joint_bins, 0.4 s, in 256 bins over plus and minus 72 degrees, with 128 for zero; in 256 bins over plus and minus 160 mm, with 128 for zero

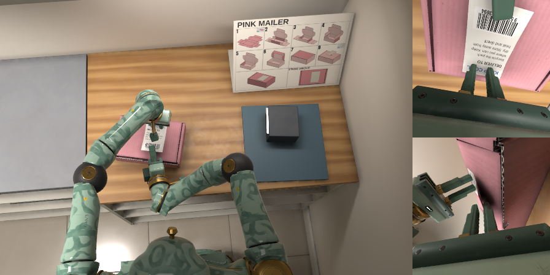R joints 91 -4 -126 99 41 -106 75, 512 70 945, 93 16 -32, -33 7 -94, 10. L joints 92 1 -100 43 121 -93 58, 609 50 936, 3 0 -100, 21 98 0, 20. Torso joints 343. Base. Camera 100 -75 2306, 31 -3 -95, -9 -100 1

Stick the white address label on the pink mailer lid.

134 138 134 153 139 111 134 24 130 128 123 129 132 130 128 46 127 128 128 128
